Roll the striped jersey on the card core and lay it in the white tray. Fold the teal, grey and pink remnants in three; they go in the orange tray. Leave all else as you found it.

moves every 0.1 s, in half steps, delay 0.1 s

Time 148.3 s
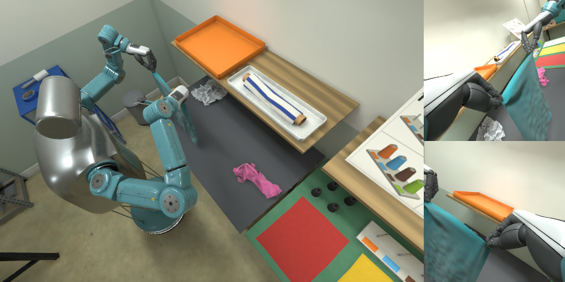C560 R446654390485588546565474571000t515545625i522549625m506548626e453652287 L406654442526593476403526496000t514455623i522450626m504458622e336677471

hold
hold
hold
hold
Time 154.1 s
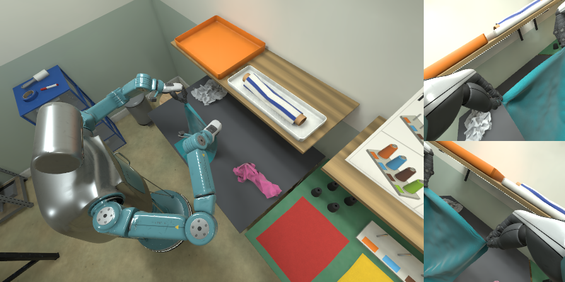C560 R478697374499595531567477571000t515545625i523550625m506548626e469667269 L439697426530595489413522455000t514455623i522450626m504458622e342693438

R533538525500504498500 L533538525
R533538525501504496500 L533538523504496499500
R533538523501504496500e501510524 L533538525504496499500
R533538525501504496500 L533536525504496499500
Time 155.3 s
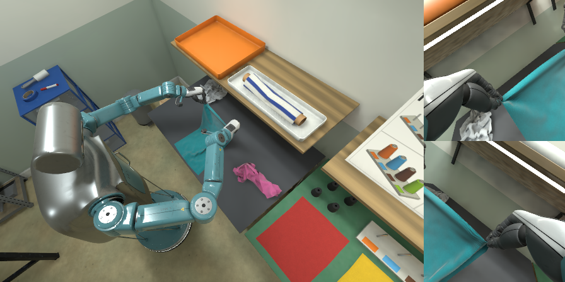C560 R499721390508594532570472566000t515545625i523550626m506548626e467679286 L460721442533594498418528451000t514455623i522450626m504458622e353700430

R531532522 L531534522
R528530520501502496500 L528530520502498498500
R522522515 L522522515502498498500
R515516510502502498500 L515516510502498498500
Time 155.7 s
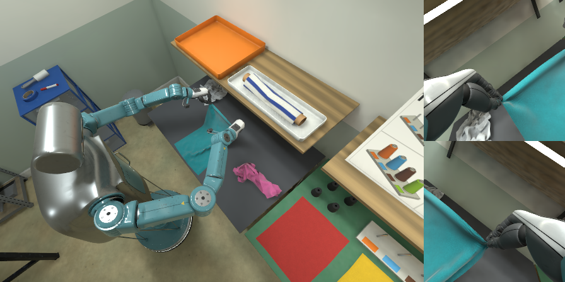C560 R505727394510594533570470565000t515545625i523550626m506548626e466682292 L466727447534594500419530450000t514455623i522450626m504458622e358700427

R507508505 L507508505
R502504502
hold
L500500500
hold
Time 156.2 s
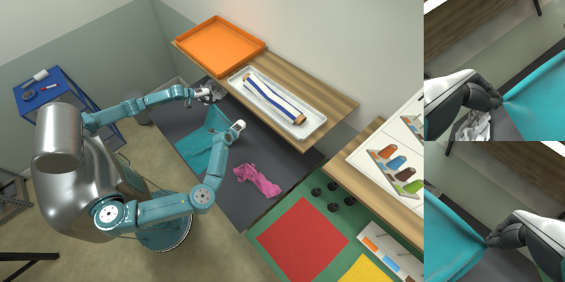C560 R506728395511594533571469564000t515545625i523550626m506548626e465683293 L467728447535594501419531450000t514455623i522450626m504458622e358700426

hold
hold
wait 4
L498500500 B501500500
R496500497 L496500497 B502500500
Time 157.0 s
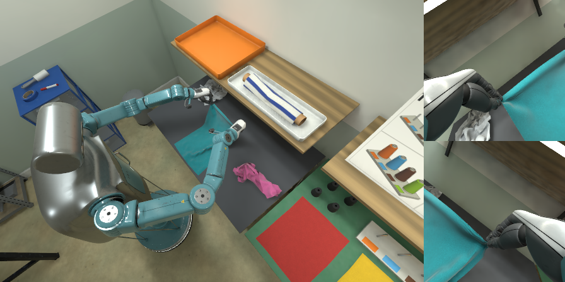C560 R506728395511594533571469564000t515545625i523550626m506548626e465683293 L467728447535594501419531450000t514455623i522450626m504458622e358700426

R493500495 L493500495 B504500500
R489500492e504494488 L489500492 B507500500
R487500490 L485500492 B509500500
R483500490 L483502490 B510500499
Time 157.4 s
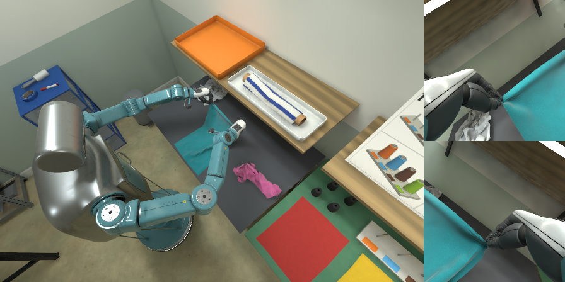C560 R506728395511594534570469564000t515545625i523550626m506548626e468682292 L467728447535594501419531450000t514455623i522450626m504458622e358702429

R480502487 L480502487e479506509 B511500499
R478500485 L478500485e477506509 B512500500
R476500485 L476500485e477508507 B514500500
R476500485 L476500485e475510507 B515500499
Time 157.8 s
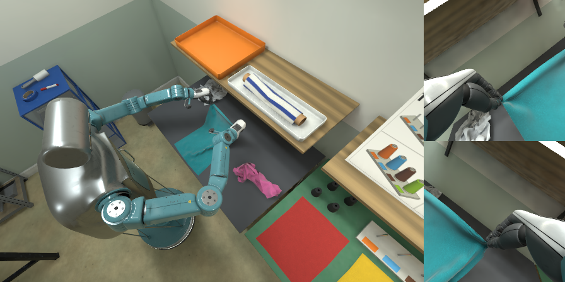C560 R506728395511594534571469564000t515545625i523550626m506547626e473683291 L466728447535594501419531450000t514455623i522450626m504458622e358704433

R474502482 L474500482 B515500499
R474502480 L472502482 B515500500
R472500482 L472500482500498500500 B516500500
R474498482 L474500482 B516500499
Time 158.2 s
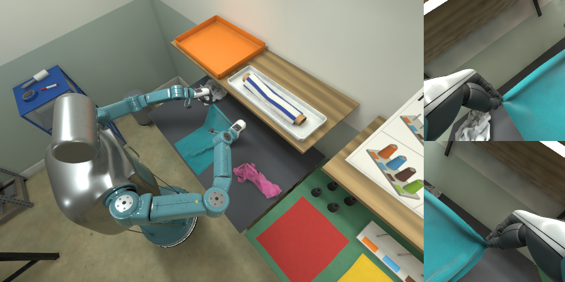C560 R506728395511594534571469563000t515545625i523550626m506547626e479684290 L467728448535594502419531450000t514455623i522450626m504458622e358706439

R474500482 L474502482 B515500499
R474500482 L474500482 B514500500
R474500484 L474500484 B513500500
R480500487 L478500485 B512500499
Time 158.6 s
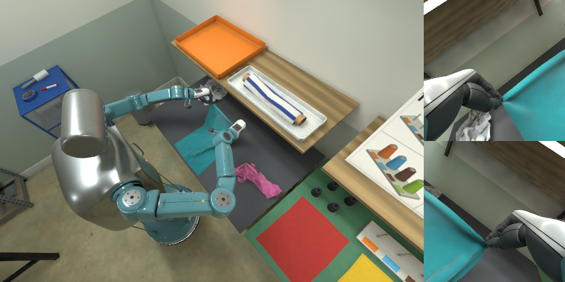C560 R506728395511594533571469563000t515545625i523550626m506547626e484685290 L466728447535594502420531449000t514455623i522450626m504458622e359708443

R482502487 L482500487 B511500499
R483500488 L483498490 B510500500
R485500490 L485500490 B508499500
R489500494 L489500492 B506499500
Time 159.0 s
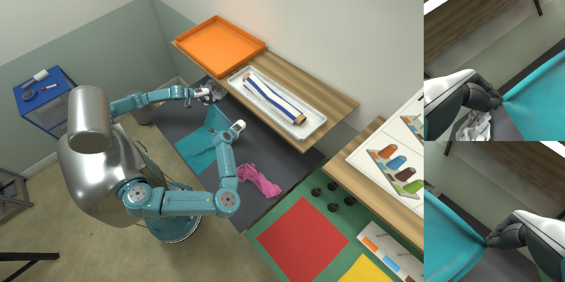C560 R506728395511594533571469563000t515545625i523550626m506547626e487686290 L467728447535594501419531449000t514455623i522450626m504458622e360709446

R493500495 L493500495 B505500500
hold
R498500500
hold
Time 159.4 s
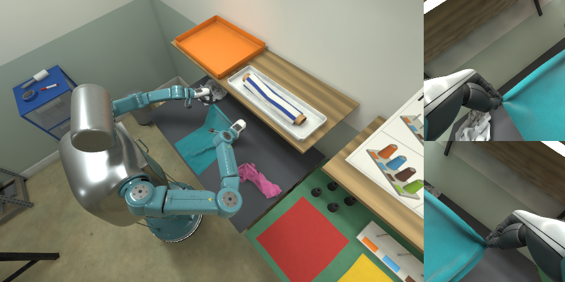C560 R506728395511594533571469563000t515545625i523550626m506547626e488686290 L467728448535594501419531449000t514455623i522450626m504458622e360709446

hold
L500500500
hold
hold
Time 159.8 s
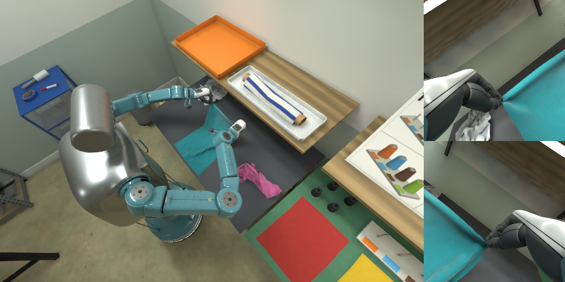C560 R506728395511594533571469563000t515545625i523550626m506547626e488686290 L467728447535594501419531449000t514455623i522450626m504458622e360709446

R504506503 L504506503
R507514507498500502500 L509514505500498502500
R513522510496502503500 L515522508499498504500
R518528513496502503500 L518526513499498506500
R520534515496502503500 L520532513499498506500
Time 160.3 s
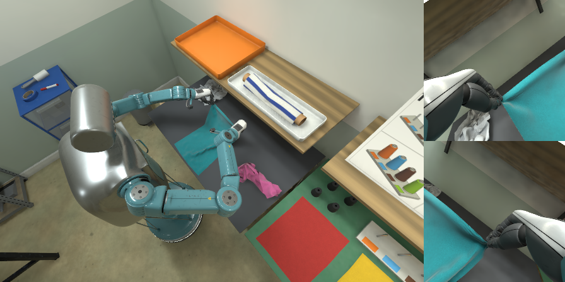C560 R508731397510594531572472563000t515545625i523550626m506547626e488687293 L469731449533594501419529449000t514455623i522450626m504458622e363710445

R522536517494502503500 L522536515499498506500
R522538517494504503500 L522538515497498508500
R522538515494504503500 L524538517497496508500
R522538515494504503500 L524538515499496506500
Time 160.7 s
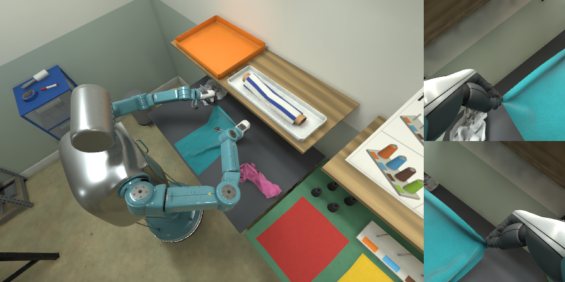C560 R512739400508596527574476563000t515545625i523550626m506547626e486690299 L473739452528596500419524447000t514455623i522450626m504458622e368710443

R524536517494502503500 L524538515499496506500
R524538517494502503500 L522538517499496508500
R524538517494504503500 L522538517499496508500
R522538517492506503500e490500545 L524536515499496510500
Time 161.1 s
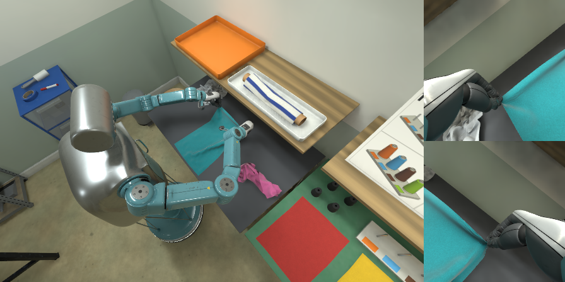C560 R517748403506597522575481563000t515545625i523550626m506548626e484692307 L478747456523597500419519444000t514454623i522450626m504458622e375709440

R522536517492504503500 L524538515499496510500
R524536517492504503500 L524538515501496510500
R522538517491504505500 L522538515501496510500
R520536517492504503500 L522532515499496508500
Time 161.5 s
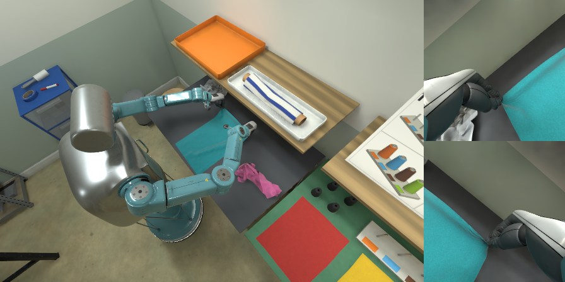C560 R522756407503599515578488562000t515545625i523550626m506548626e481692318 L483756459515599499419512442000t514454623i522450626m504458622e385707435

R518532515492504503500 L518532515499496506500
R515524510 L515524510499498506500
R511516508496502501500 L509518507
L505508505502498502500
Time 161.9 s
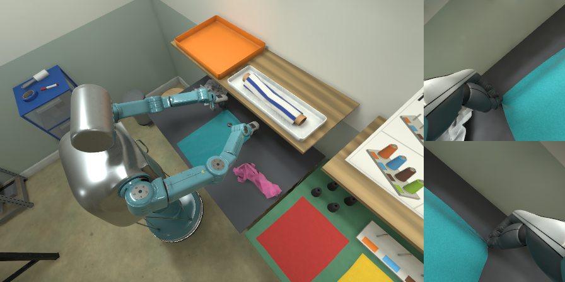C560 R525762410501599511579492560000t515545625i523550626m506548626e475693328 L486762462510599498420507440000t514454623i522450626m504458622e392703431

R502502502
L500498500500500500500
L500500498
hold
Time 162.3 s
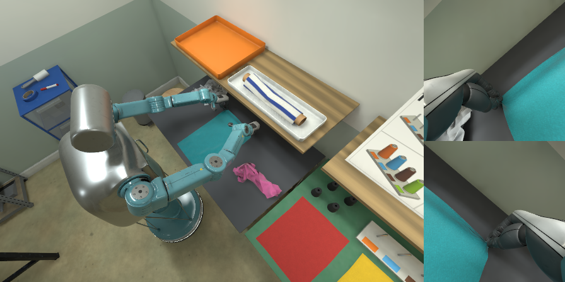C560 R526762410501600510579493560000t515545625i523550626m506548626e475693329 L486762462510600499420507440000t514454623i522450626m504458622e393703430

R498496498 L500496500
R496490497 L496488497
R495478495502500498500 L493478495502500498500
R491470493503500496500 L489472492503500496500
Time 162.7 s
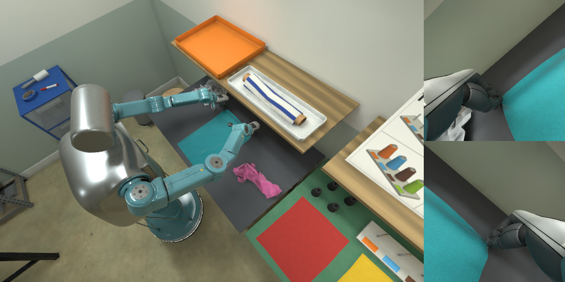C560 R525761410501599510579493560000t515545625i523550626m506548626e477693326 L486761461510599499420507440000t514454623i522450626m504458622e391704432

R487464488503502496500 L485466490503500496500
R482462487503502496500 L483462488503500496500e468506526
R480462485503500494500 L482462487503500496500e468504526
R480466485503500494500 L478468485503500496500
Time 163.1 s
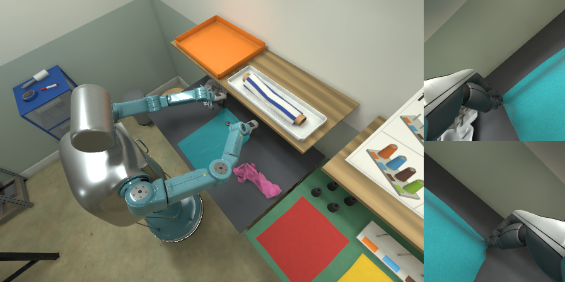C560 R522753407505599512580489559000t515545625i523550626m506547626e482690317 L483753459513599501421511440000t514454623i522450626m504458622e384706437

R478470483503500496500 L476472483503500496500
R474474482504500497500e515488466 L476472483503500496500
R472476480504500497500 L472476480503500496500
R471478478503500496500 L470476480503500494500
